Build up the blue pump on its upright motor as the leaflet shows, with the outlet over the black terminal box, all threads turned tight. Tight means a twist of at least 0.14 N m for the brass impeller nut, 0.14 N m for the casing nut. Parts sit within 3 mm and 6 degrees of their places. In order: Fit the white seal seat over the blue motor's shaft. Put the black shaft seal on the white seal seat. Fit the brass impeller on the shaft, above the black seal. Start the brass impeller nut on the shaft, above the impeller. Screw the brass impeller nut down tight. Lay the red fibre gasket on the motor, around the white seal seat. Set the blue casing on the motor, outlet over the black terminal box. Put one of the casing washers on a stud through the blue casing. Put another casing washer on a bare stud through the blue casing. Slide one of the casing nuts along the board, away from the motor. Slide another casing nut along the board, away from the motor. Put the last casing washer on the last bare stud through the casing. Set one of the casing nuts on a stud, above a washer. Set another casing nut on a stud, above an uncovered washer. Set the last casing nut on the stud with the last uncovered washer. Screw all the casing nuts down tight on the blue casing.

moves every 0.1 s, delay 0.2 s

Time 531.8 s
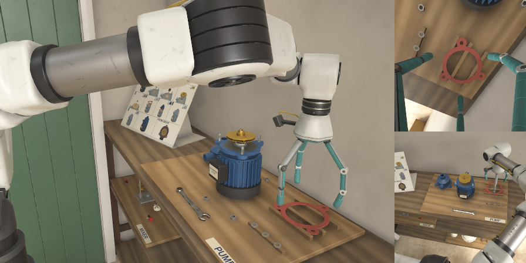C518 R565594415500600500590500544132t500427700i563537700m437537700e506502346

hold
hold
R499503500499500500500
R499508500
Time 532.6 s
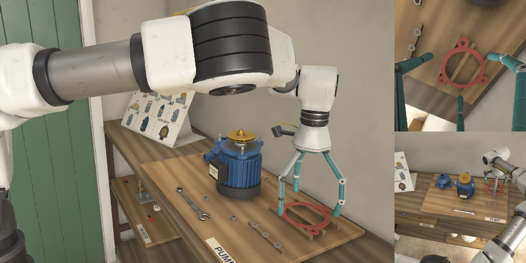C518 R565601415500600499589500546132t500427700i563537700m437537700e507504347

R499513500
R499509500
R499504500
R499501500500500500500
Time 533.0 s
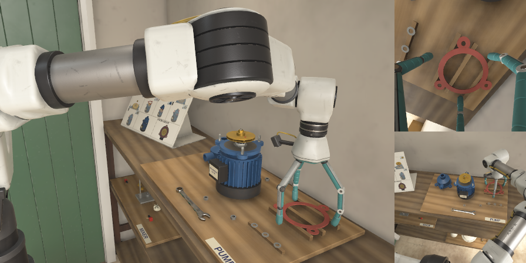C518 R565606415500600499589500545132t500427700i563537700m437537700e507507348

hold
Rt500501499i499499499m501499499
R498499501t500507500i494496500m506497500
Rt500511500i490494500m510494500
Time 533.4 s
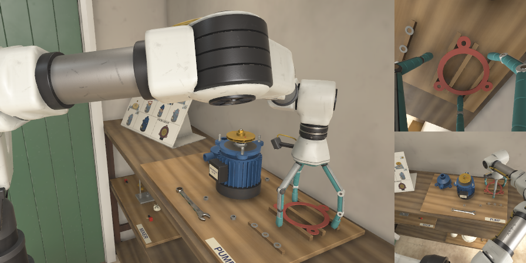C518 R565607414500600500589500545132t500427700i563536700m437536700e507508348

Rt500512500i489494500m510494500
Rt500499500i499499500m501499500
Rt500501500i497499500m503499500
Rt500503500i496498500m504498500
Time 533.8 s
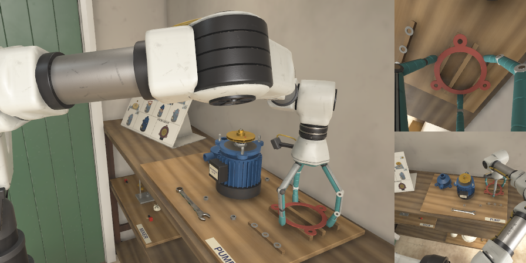C518 R565607415500600500589501545111t500438700i554531699m446531700e507508348

hold
hold
hold
R499491500
R499483500
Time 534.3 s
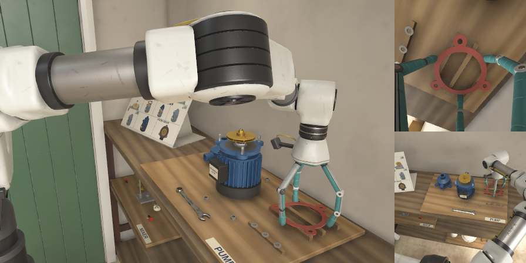C518 R565607415500600500589501545111t500438700i553531699m446531699e507508348

R499472501
R498463501e497484499
R496451503e496477501
R493442506
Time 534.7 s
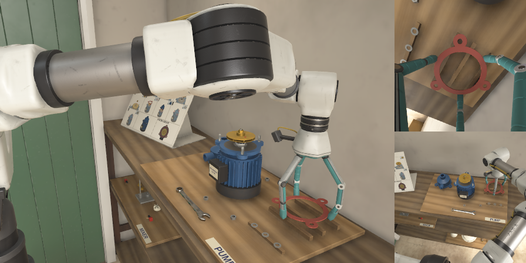C518 R565601415500600500589500545111t500438700i553531699m446531699e507506347

R488434512
R482433518
R475437526e492471512
R467443534e492472517
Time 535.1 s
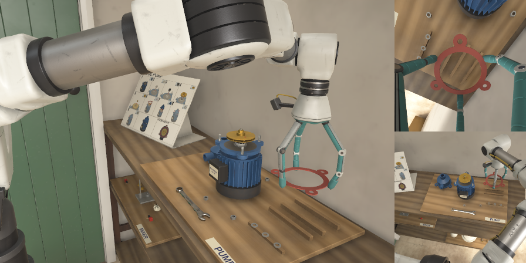C518 R563580417500600500589500545111t500438700i553531699m446531699e505496346

R458455543e492475521
R453467548e493480524
R451479550e494484527
R452485550500501501500e495488530
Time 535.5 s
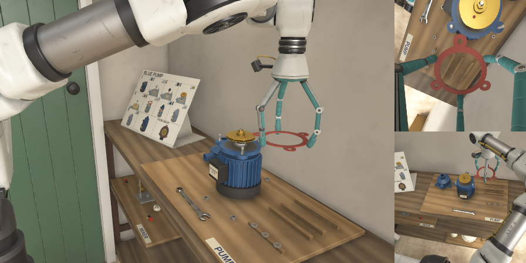C518 R551561430500600500589500545111t500438700i553531699m446531699e502486351

R456492545e496492529
R463498538e496494525
R474507526e499500516
R484513515
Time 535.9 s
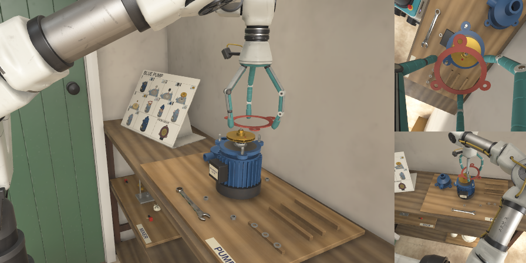C518 R534557448500600499589501545111t500438700i553531699m446531699e499480362

R493512506
hold
hold
hold
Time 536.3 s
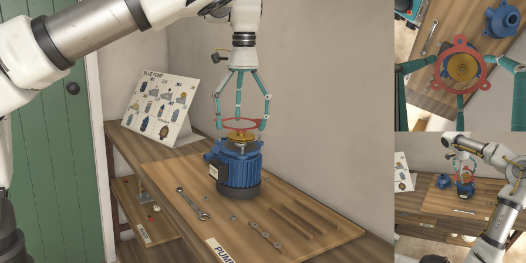C518 R529561453499600499589501545111t500438700i553531699m446531699e499480367

R501503502501500499500
R503508503
R503514502
R501517501500500499500
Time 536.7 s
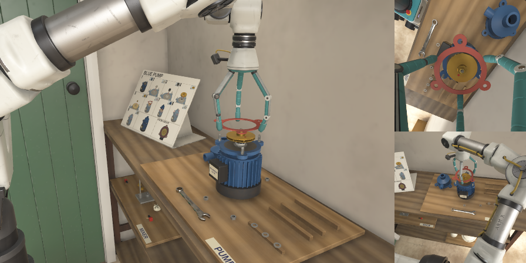C518 R530561453500600500589500545111t500438700i553531699m446531699e499480366

R499518501
R499518501
R499518500
R499518500
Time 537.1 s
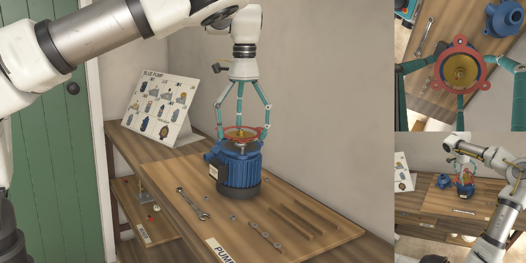C518 R530568454500600500589499545111t500438700i553531699m446531699e500483367

R499515500e502505503
R499512501t500502500i497499500m503499500e502506501
R498506501t500501500i499500500m501500500e501503501
Rt500499500i501500500m499500500
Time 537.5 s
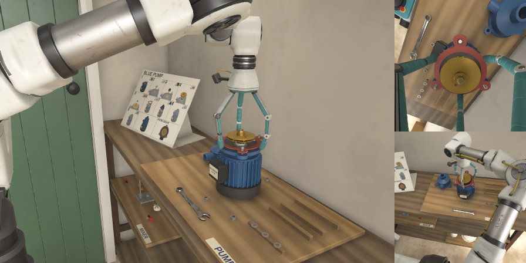C518 R531574453500600500590500545111t500438700i553531699m446531699e502486367

Rt500499500i501500500m499500500
Rt500498500i502501500m499501500
Rt500497500i502501500m498501500
Rt500495500i505503500m495503500
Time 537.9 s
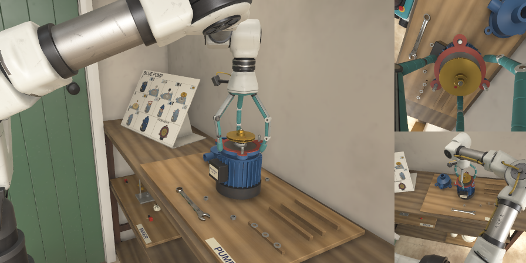C518 R531576454501600500589499545114t500437699i554531699m445532699e502486367

Rt500494500i506503500m495503500
R499499500t500496500
hold
hold
